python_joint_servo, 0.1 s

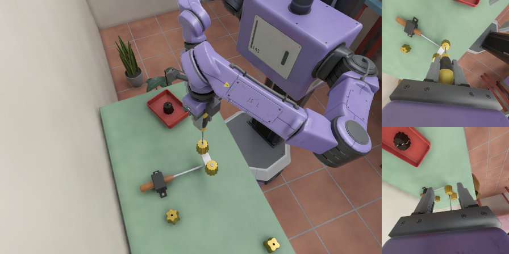R joints 141 42 59 126 -46 -60 30, 409 -44 206, 21 36 -91, -86 52 1, 56. L joints 103 29 103 90 -24 -141 -143, 495 95 261, 0 1 -100, -99 -15 0, 28. Torso joints 675. Base. Camera 713 376 823, -27 -43 -86, -81 58 -3
right.servo_j([2.461, 0.726, 1.030, 2.206, -0.799, -1.044, 0.522])
right.gripper.move(0.056)
left.servo_j([1.791, 0.509, 1.796, 1.563, -0.417, -2.458, -2.496])
left.gripper.move(0.028)
torso.move(0.675)
base.move(0.000, 0.000, 0.000)

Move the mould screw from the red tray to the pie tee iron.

right.servo_j([2.460, 0.726, 1.030, 2.204, -0.799, -1.045, 0.520])
left.servo_j([1.767, 0.506, 1.820, 1.560, -0.417, -2.477, -2.572])
left.gripper.move(0.000)
